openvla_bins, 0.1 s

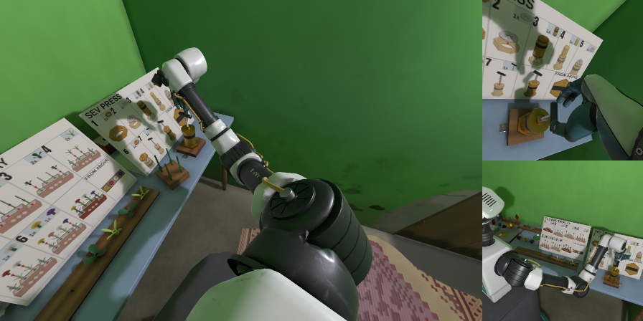R -232 -208 696, -5 64 76, -65 -60 47, 32, tips 15 24 124, 23 70 126, 7 70 125, -10 40 66, -21 39 60. Base. Head -56 47. Camera 624, 7 -65 -75

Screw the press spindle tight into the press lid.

128 129 128 141 106 92 85 128 128 128 128 128 128 128 128 128 128 128 128 128 128 128 128 128 128 128 128
